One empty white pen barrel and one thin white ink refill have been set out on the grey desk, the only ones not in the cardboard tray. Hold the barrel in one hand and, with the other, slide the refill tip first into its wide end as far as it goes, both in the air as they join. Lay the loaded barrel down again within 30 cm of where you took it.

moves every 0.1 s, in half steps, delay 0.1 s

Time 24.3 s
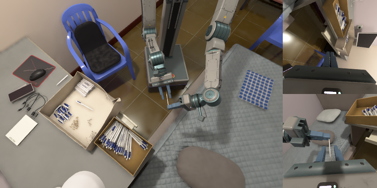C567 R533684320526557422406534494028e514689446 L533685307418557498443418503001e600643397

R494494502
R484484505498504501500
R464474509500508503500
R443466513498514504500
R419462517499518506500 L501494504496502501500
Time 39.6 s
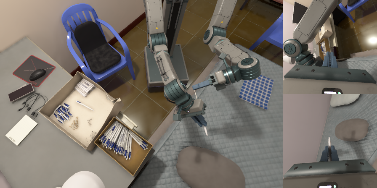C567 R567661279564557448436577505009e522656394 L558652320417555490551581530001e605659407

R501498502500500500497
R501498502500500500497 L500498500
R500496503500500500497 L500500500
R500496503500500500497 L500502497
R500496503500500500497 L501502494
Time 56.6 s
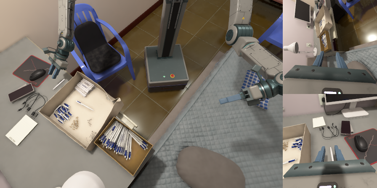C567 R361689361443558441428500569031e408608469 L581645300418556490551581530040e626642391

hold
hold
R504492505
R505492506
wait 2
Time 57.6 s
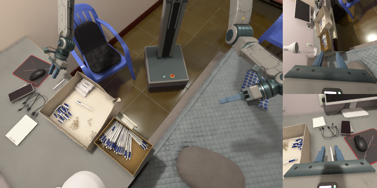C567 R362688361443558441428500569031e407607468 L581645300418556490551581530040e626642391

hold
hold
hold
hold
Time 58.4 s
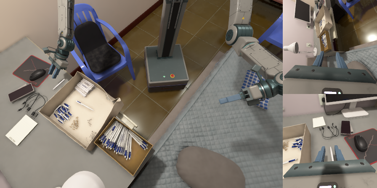C567 R362688361443558441428500569031e407607468 L581645300418556490551581530040e626642391

done
